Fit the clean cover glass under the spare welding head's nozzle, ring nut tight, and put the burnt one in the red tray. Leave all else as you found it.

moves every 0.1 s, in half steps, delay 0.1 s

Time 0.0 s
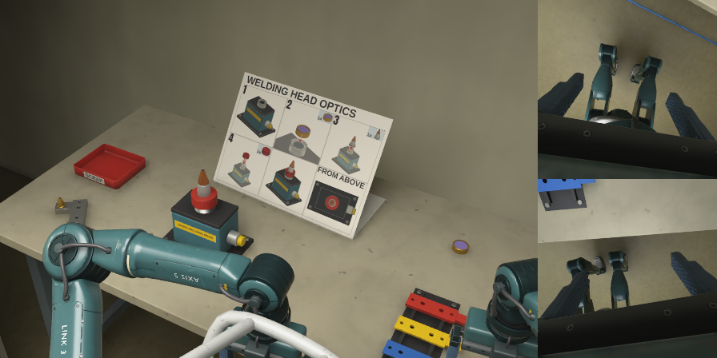C535 R586701402500600500594500467110e600646329 L498700401499600501594501466110e429658426

hold
R500494500 L500494500
R500480500e500482500 L500480500e500482500
R500464500e500464500 L500464500e500464500
R500452500e500454500 L500454500e500454500
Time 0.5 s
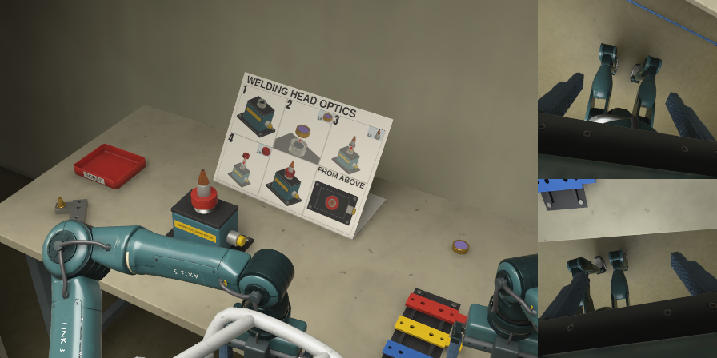C535 R586698403500600500594500467110e600645329 L498697401499600500594501466110e429656426

R500450500e498454500 L500450500e500454498
R500452500e498456500 L500452500e500456498
R500464500e502460500 L500464500e500462502
R500480500e504470500 L500480500e500472504
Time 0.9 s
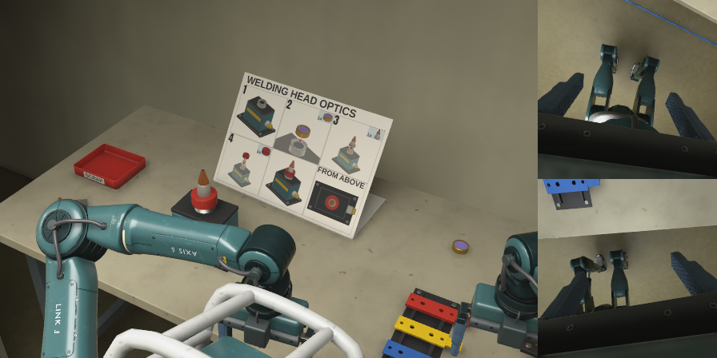C535 R586687402500600500594500467110e600635328 L498686401499600501594501466110e429646425

R500496500
hold
L500500500
hold
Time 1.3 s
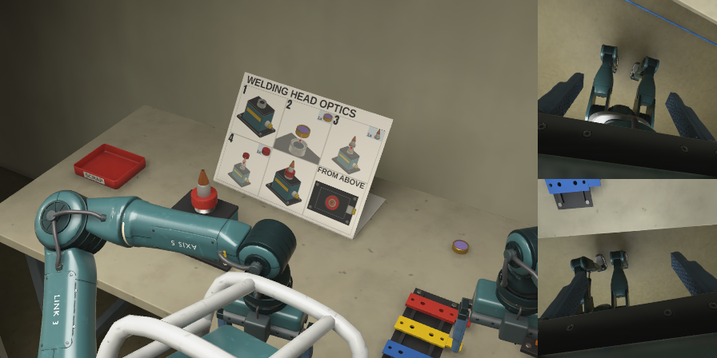C535 R586686402500600500594500467110e600631329 L498685401499600500594501466110e429643426

hold
B501501501
B504504502
B508508503
B512512505
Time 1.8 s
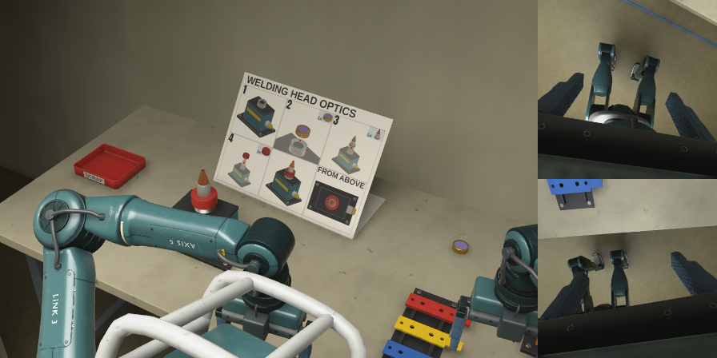C535 R585686405500600500594500467110e599631331 L497685403499600501594501467110e427643428

B516515508
B520519509
B524522510
B527525512
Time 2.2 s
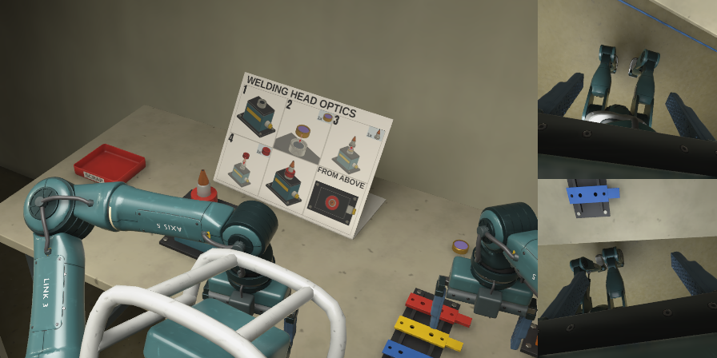C535 R578686418500600500595500470110e594631345 L490685414499600501595501469110e420642437

B529528514
B531531515
B534533516
B536535517
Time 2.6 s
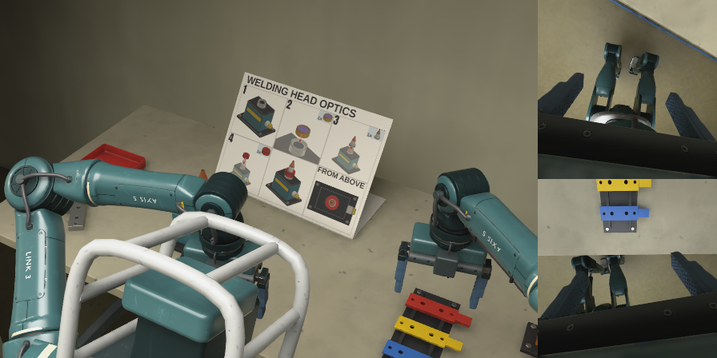C535 R568686436500600500596500473110e588631361 L480685428499600501596501473110e411643447

B538537517
B539538518
B540539519
B540539519
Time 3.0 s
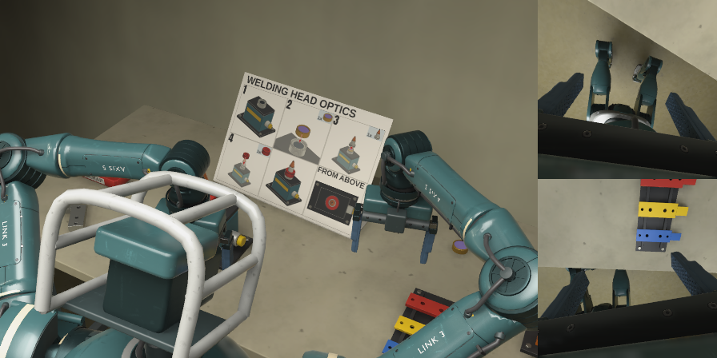C535 R552686462500600500598500479110e577631387 L465685449499600500598501478110e395643463

B540539518
B540539518
B539538518
B538536518
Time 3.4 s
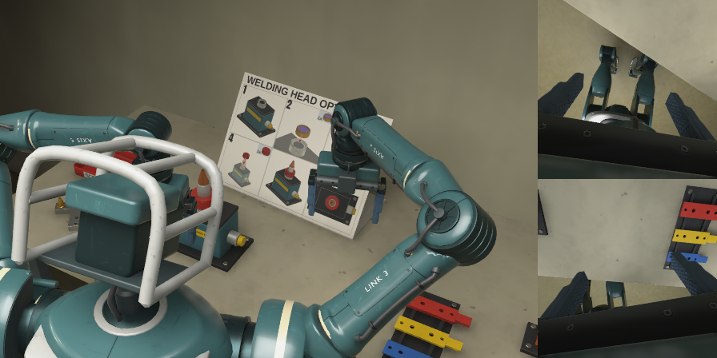C535 R534686488500600500599500484110e563631414 L448685470499600500599501484110e377643480

B536535517
B535534516
B532531515
B530528514
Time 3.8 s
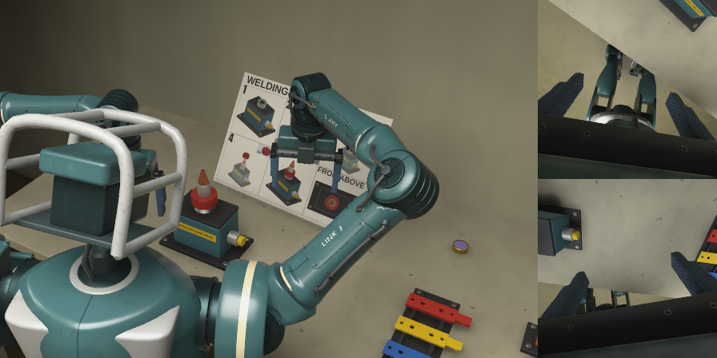C535 R515686512500600500599500490110e546631443 L430685490499600500599501489110e356643498

B527526513
B524523511
B520520509
B517516507
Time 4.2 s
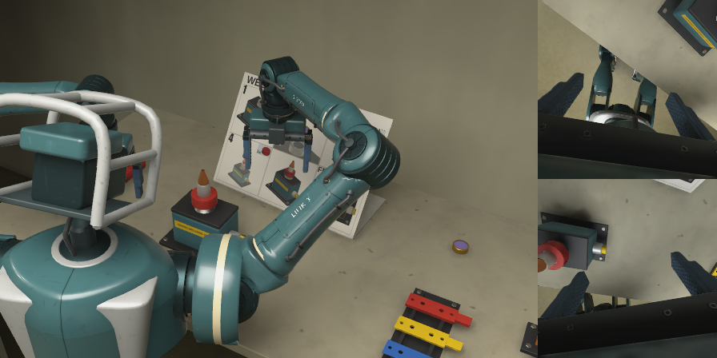C535 R502686526500600500600500493110e536631459 L418685501499600500600501493110e345643506

B513512506
B509508504
B505505502
hold
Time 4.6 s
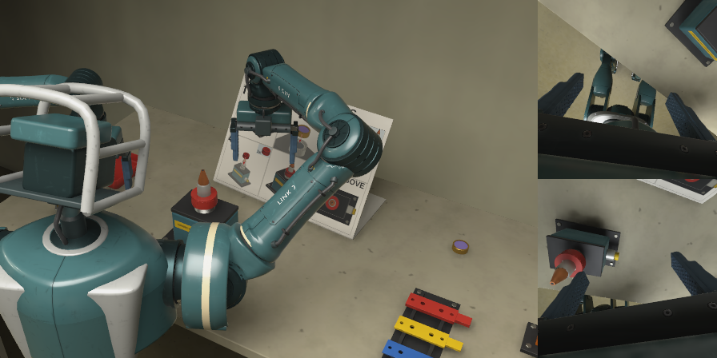C535 R498686532500600500600500494110e532631464 L414685505499600500600501494110e340643510

hold
hold
R516504499500506500460e514514499 L516500505500498500460
R534508499500514500460e528528496 L533502515
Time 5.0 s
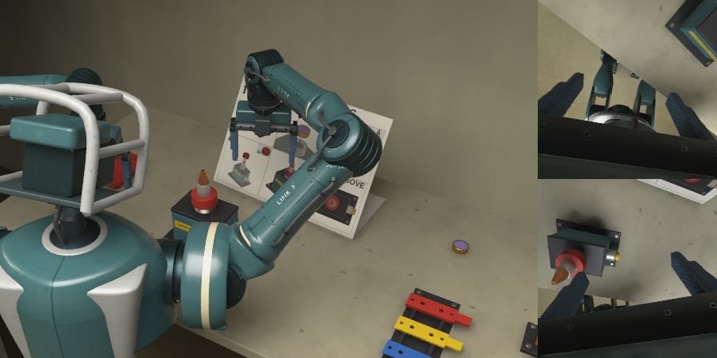C535 R498686532500600500600500494110e532631465 L414685505499600500600501494110e340643510

R564514497500524500460e535532485 L560504525500494500500
R587518495500534500460 L582504534500492500500
R601522494500540500464 L595504539500492500500
R605524494500542500500e527526468 L599504542502490498500
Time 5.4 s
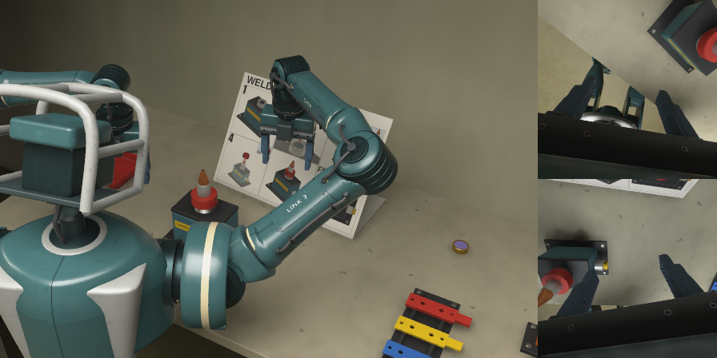C535 R513689531500600500596500473077e539638462 L428685512499600500600501499076e352641513

R607524494500544500500e522524472 L599504542502490498500
R605522494500544498500 L599504540502492498500
R607522494500542498500 L597504540500492498500
R607524494500542500500 L589504539500492498500e593508487
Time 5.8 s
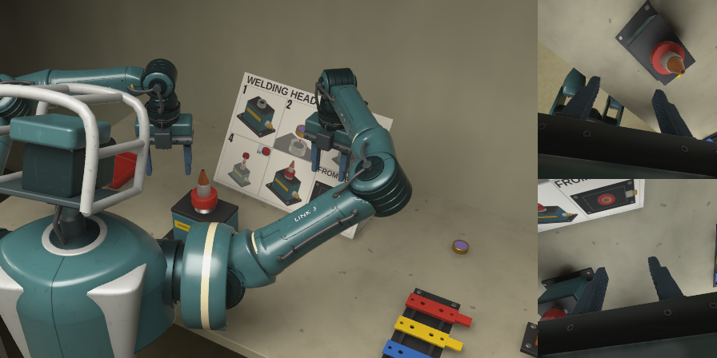C535 R536695530500600500583500444054e544644456 L450686520499600500600501505070e373642515

R607524492500542500500 L566504529502494500500
R607524492500542498500 L543502517502496500500
R605524494500542498500 L519500509
R603526496500542500500 L506500504
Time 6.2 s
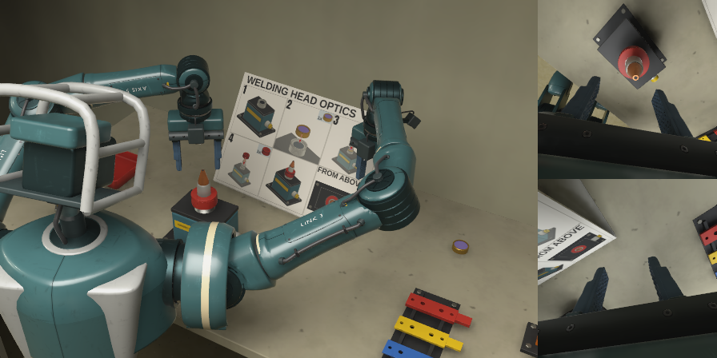C535 R560700528500600500561500421054e548650454 L463687525499600500600501510070e390644512

R601534496500544500500
R599542495500544498500
R594550497500542498500
R592556497500542500500
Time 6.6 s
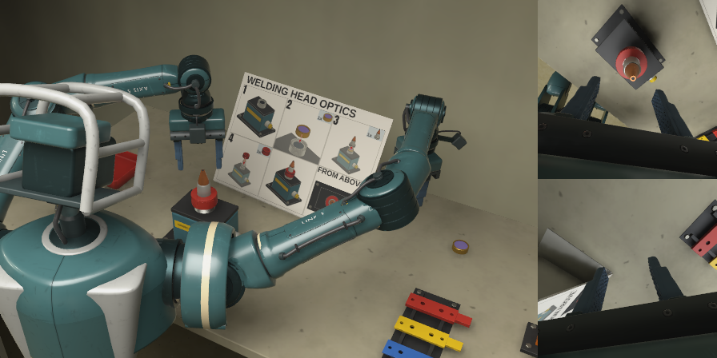C535 R582708527500600500532500405054e549654458 L463687526500600500600500510070e391645512

R590560499500542500500
R584558500502540498500
R560542501502528498500
R538526501500518500500
